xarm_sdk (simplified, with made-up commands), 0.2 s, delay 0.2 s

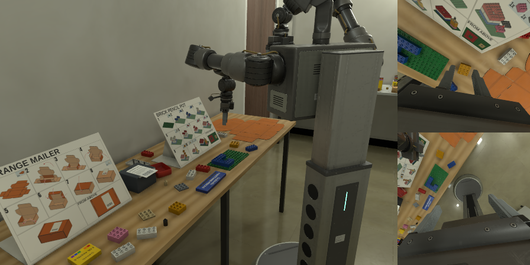R 317 7 485, 0 0 -100, 0 -100 0, 110. L 532 199 152, 3 4 -100, 86 -51 1, 40. Base. Camera -944 822 633, 90 -29 -32, -31 -95 -3
right.set_servo_cartesian([317.0, 7.3, 485.0, 180.0, 0.0, -0.1])
right.set_gripper_position(850)
left.set_servo_cartesian([531.8, 199.0, 151.9, 179.7, -2.9, 59.6])
left.set_gripper_position(309)
base.move(0.0, 0.0, 0.0)

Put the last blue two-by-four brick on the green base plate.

right.set_servo_cartesian([317.1, 6.9, 484.9, 180.0, 0.0, -0.1])
left.set_servo_cartesian([531.8, 198.7, 151.9, 179.7, -3.0, 59.6])
base.move(12.5, 1.5, 14.3)
